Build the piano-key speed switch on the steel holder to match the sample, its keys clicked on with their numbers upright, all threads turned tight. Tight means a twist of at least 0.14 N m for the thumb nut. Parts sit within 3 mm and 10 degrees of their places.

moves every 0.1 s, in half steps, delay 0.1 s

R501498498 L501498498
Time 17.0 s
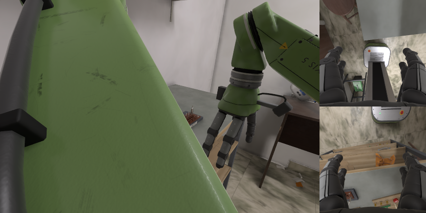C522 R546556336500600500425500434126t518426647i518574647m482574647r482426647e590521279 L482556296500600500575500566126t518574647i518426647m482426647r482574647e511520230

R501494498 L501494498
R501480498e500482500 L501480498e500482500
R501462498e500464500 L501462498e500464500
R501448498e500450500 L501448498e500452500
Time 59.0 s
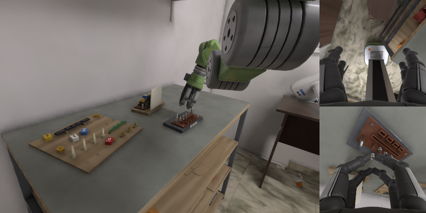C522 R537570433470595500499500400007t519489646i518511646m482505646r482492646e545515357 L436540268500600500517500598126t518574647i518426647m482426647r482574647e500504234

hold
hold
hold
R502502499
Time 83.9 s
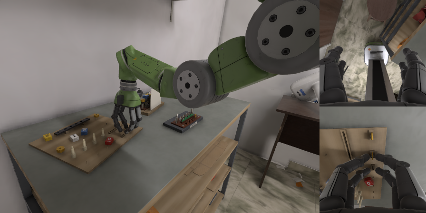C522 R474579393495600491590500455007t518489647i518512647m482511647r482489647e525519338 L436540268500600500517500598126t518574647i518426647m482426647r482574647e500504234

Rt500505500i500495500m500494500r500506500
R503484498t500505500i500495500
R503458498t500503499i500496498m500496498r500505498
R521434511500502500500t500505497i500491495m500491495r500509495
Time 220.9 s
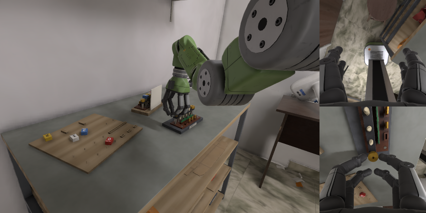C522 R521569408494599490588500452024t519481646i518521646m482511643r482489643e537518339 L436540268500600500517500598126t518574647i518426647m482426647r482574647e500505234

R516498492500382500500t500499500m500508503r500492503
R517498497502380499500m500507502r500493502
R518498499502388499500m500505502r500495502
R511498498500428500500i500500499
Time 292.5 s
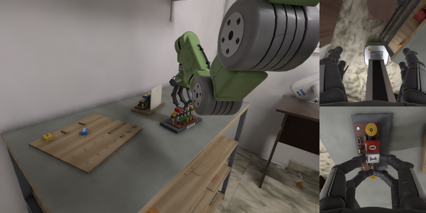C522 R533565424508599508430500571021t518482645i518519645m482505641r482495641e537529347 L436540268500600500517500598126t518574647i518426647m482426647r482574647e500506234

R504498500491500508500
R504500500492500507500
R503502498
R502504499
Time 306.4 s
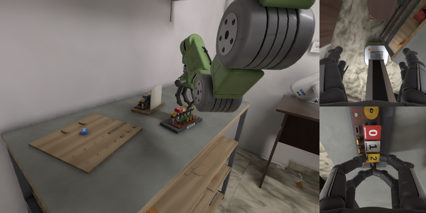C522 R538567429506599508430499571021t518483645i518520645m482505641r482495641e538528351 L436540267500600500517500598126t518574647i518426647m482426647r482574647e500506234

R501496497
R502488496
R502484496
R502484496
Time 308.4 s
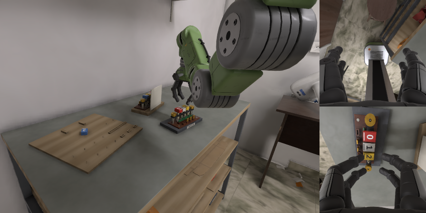C522 R525558429505599511412499547035t518475646i518526647m482524647r482476647e534525352 L436540268500600500517500598126t518574647i518426647m482426647r482574647e500506234

R361484483503412501500t500500501
R361490474504412500500
R364494468503414501500
R366496459504414502500
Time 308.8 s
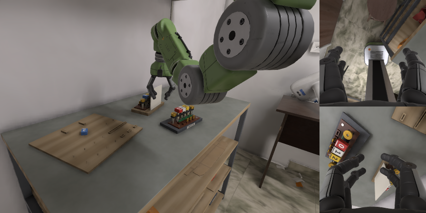C522 R495556425499599514401501486035t518475647i518526647m482525647r482475647e525523351 L436540268500600500517500598126t518574647i518426647m482426647r482574647e500506234

R368500456504414502500
R370504447504412502500
R372508442502412503500
R377512436501412506500
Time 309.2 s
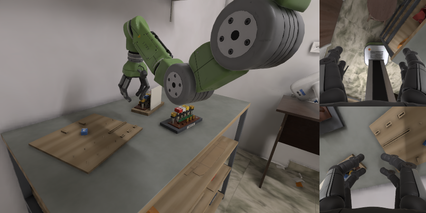C522 R468557415490599512428501431035t518475647i518526647m482525647r482475647e517522350 L436540268500600500517500598126t518574647i518426647m482426647r482574647e500506234

R383516433501410506500
R389524429501410506500
R397532426500412504500
R407546427500416504500
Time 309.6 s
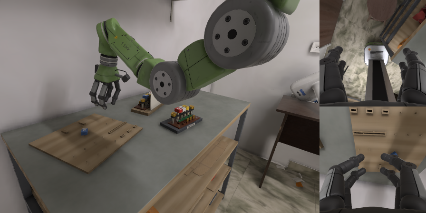C522 R447561402483598504476500403035t518475647i518526647m482525647r482475647e509521348 L436540268500600500517500598126t518574647i518426647m482426647r482574647e500506234

R419558432500422504500
R447562450500444504500
R475554473500470504500
R494534490
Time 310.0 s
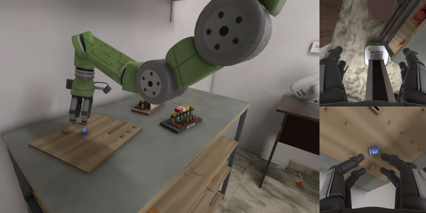C522 R432574390482598496525500403035t518475647i518526647m482525647r482475647e504522346 L436541268500600500517500598126t518574647i518426647m482426647r482574647e500506234

R501510497499498503500
hold
hold
hold
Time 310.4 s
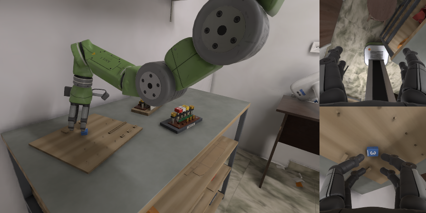C522 R431575390481598495526500403035t518475647i518526647m482525647r482475647e504522346 L436540268500600500517500598126t518574647i518426647m482426647r482574647e500506234

hold
hold
R502500499
hold
hold
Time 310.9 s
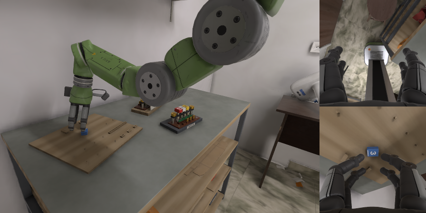C522 R431576390481598495526500403035t518475647i518526647m482525647r482475647e505522346 L436540268500600500517500598126t518574647i518426647m482426647r482574647e500506234

hold
R501506497
R501516497
R501518497
R501516497
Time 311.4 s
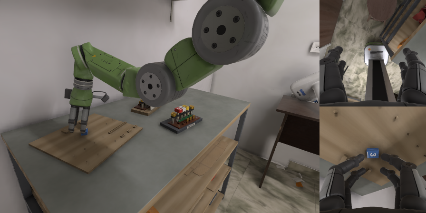C522 R431579390481598495526500403035t518475647i518526647m482525647r482475647e504523346 L436540268500600500517500598126t518574647i518426647m482426647r482574647e500506234

R501510497
R503504498
hold
hold
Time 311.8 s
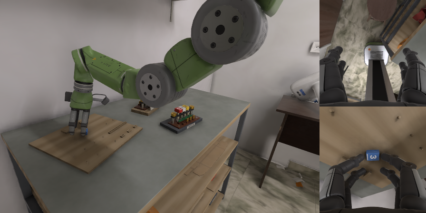C522 R431580390481598495526500403035t518475647i518526647m482525647r482475647e505523346 L436540268500600500517500598126t518574647i518426647m482426647r482574647e500506234

R501498497
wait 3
R502500499t500507500i500494500m500494500r500506500
R502502499t500511500i500488500m500489500r500511500
Rt500509497i500488496m500488496r500512496
Rt500519491i500472487m500473488r500527488
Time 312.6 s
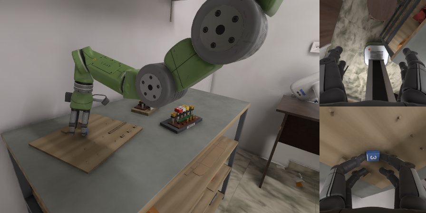C522 R431581390481598495526500403025t518481647i518521648m482518647r482482647e505523346 L436540268500600500517500598126t518574647i518426647m482426647r482574647e500506234

Rt500530483i500458474m500463476r500537476
R503494498t500532482i500457473m500467478r500533478
R505472501501504502500t500533482i500456472m500472481r500528481
R513446511501514502500m500472482r500528482
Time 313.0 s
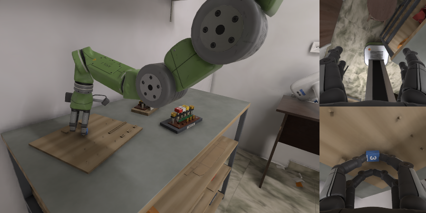C522 R431579390481598495525500403021t518482645i518519646m482505640r482495640e505523346 L436540268500600500517500598126t518574647i518426647m482426647r482574647e500506234

R539430537500540500500t500532483
R565428566500566500500
R589440582500582500500
R603454585499586498500
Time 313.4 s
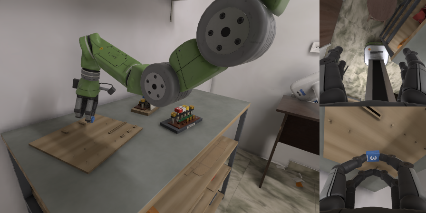C522 R440567400479598502493501400021t518482646i518519646m482505641r482495641e510523348 L436540268500600500517500598126t518574647i518426647m482426647r482574647e500506234

R612468582499588498500
R618474580499590498500
R628480573499590498500
R634482567500588500500
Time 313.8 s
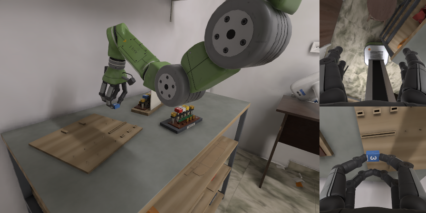C522 R463560417484598513436500423021t518482646i518519646m482505641r482495641e518524350 L436540268500600500517500598126t518574647i518426647m482426647r482574647e500506234

R641488560500588500500
R644490553499590498500
R648494544501590497500
R648494537501588497500
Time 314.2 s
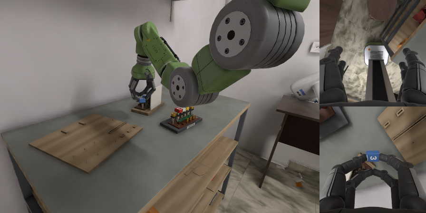C522 R496558430495598520401499483021t518482646i518519646m482505641r482495641e526525351 L436540268500600500517500598126t518574647i518426647m482426647r482574647e500506234

R653498525499590498500
R652502516499588498500
R646508506499586498500
R633510499499582498500
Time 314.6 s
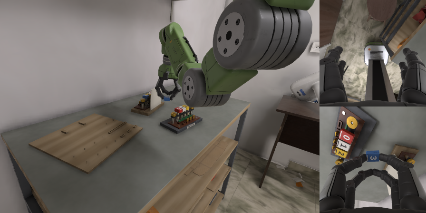C522 R526559434507598518410499543021t518482646i518519646m482505641r482495641e534526352 L436540268500600500517500598126t518574647i518426647m482426647r482574647e500506234

R605512495501566497500
R569516494501544497500
R534510494499522498500
hold
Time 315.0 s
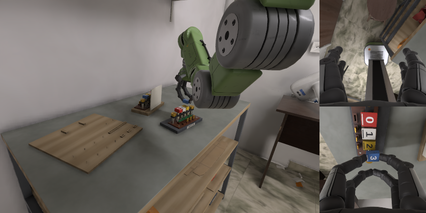C522 R541561433513598514429499571021t518482646i518519646m482505641r482495641e538527352 L436540268500600500517500598126t518574647i518426647m482426647r482574647e500506234

hold
hold
R504508495501502497500
R504514495502504496500
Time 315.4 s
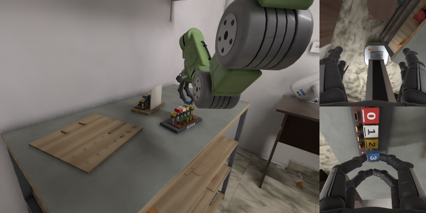C522 R542562433514598514430500572021t518482646i518519646m482505641r482495641e538527352 L436540268500600500517500598126t518574647i518426647m482426647r482574647e500506234

R504512495
R503506498
R501508497
R501508497
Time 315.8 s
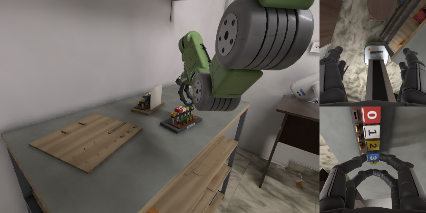C522 R542564433516598514431500572021t518482646i518519646m482505641r482495641e538528351 L436540268500600500517500598126t518574647i518426647m482426647r482574647e500506234

hold
R502500499
hold
hold
